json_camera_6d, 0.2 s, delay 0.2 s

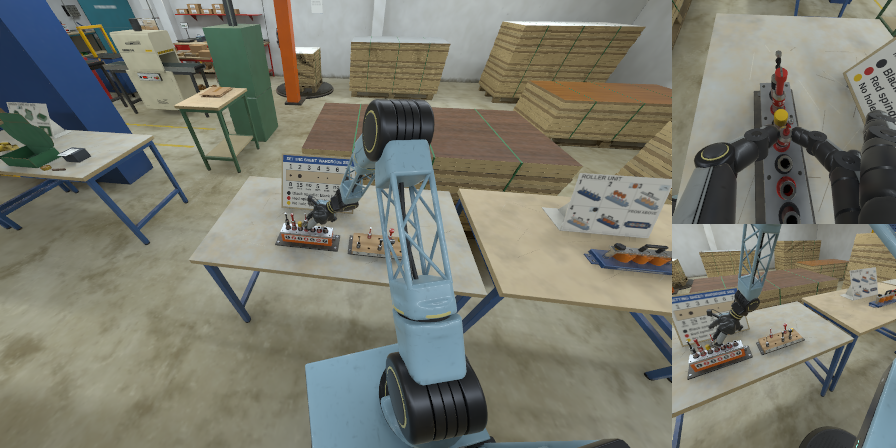R -142 -12 1088, -68 32 66, 28 -71 64, 12, tips 0 -18 175, 30 107 171, 0 17 177, -30 98 175. Camera 908, 0 -71 -71
{"arm": {"position": [-0.142, -0.012, 1.088], "rotation": [-0.680, -0.620, -0.391, 0.284, -0.715, 0.639], "gripper": 0.012, "thumb": [0.000, -0.018, 0.175], "index": [0.030, 0.107, 0.171], "middle": [0.000, 0.017, 0.177], "ring": [-0.030, 0.098, 0.175]}}

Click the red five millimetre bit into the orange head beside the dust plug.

{"arm": {"position": [-0.141, 0.001, 1.101], "rotation": [-0.679, -0.619, -0.394, 0.282, -0.716, 0.639], "gripper": 0.000, "thumb": [0.000, 0.004, 0.164], "index": [0.030, 0.109, 0.170], "middle": [0.000, -0.016, 0.159], "ring": [-0.030, 0.098, 0.176]}}
